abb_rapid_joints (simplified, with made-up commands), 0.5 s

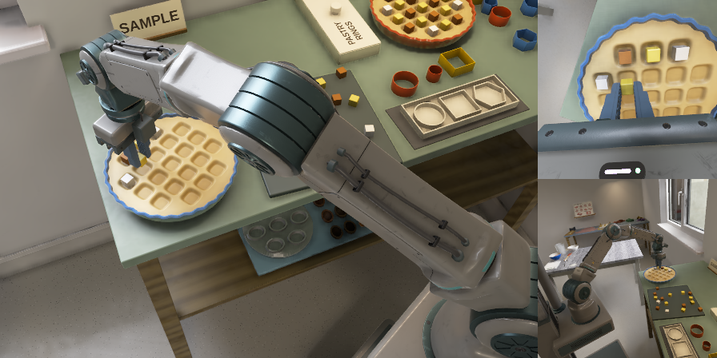R joints -26 52 -28 70 25 64 -13, 684 124 65, 0 0 -100, 16 -99 0, 17. Torso joints 457. Camera 107 407 829, 40 -43 -81, -73 -68 1
MoveAbsJ [-26.5,52.2,-28.3,70.0,25.0,63.8,-12.9], v10, fine, tool0;
g_MoveTo 16.8;
Set_torso [456.5];

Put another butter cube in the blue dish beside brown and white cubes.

MoveAbsJ [-26.3,53.5,-27.7,70.9,25.4,61.6,-13.2], v40, fine, tool0;
g_MoveTo 31.8;
